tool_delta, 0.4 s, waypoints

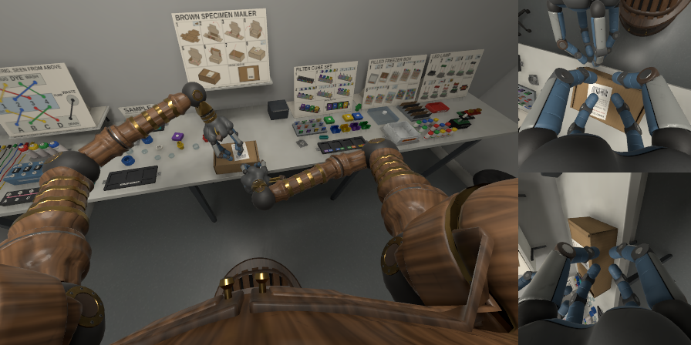R -31 698 487, -17 56 81, -61 58 -53, 32, tips 0 -26 179, 26 0 179, 0 26 179, -25 0 179. L -119 606 525, 39 91 -17, -39 0 -92, 46, tips 0 33 179, 32 0 179, 0 -33 179, -32 0 179. Base. Head -8 56. Camera 769, 0 83 56, 100 0 0

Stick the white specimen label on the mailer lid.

R542411477486513500515t500493500i507500500m500507500r492500500 L455533448500500500511t500506500i506500500m500494500r493500500 B500500500
